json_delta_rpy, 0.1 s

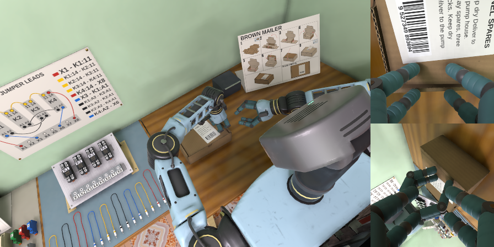R 441 -165 151, 62 64 -46, -62 3 -79, 30, tips 19 -23 131, 19 23 131, -19 23 131, -19 -23 131. L 497 -89 89, 6 -13 -99, 100 -3 7, 30, tips 18 23 131, 19 -23 131, -19 -23 131, -19 23 131. Base. Camera 3 222 888, 59 -18 -79, -50 -85 -18

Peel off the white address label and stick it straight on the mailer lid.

{"left": {"position": {"x": -0.2, "y": 1.4, "z": 0.0}, "grip": 0.27}}
